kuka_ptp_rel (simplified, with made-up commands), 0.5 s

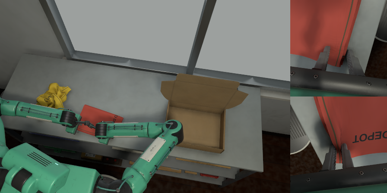R joints 73 30 -106 121 54 -80 15, 425 -73 15, 17 -1 -99, 98 -11 17, 13. L joints 74 38 -105 120 60 -75 -8, 445 124 16, 10 -1 -99, -99 11 -10, 38. Torso joints 711. Base. Camera 5 -367 1457, 45 8 -89, 17 -98 0

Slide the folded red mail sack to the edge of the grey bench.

R: PTP_REL {A1 0.00, A2 -0.01, A3 0.02, A4 -0.10, A5 0.07, A6 0.04, A7 -0.09}
R: GRIP(6.6)
L: PTP_REL {A1 -0.46, A2 -0.10, A3 -0.20, A4 -0.58, A5 -0.43, A6 0.42, A7 -0.23}
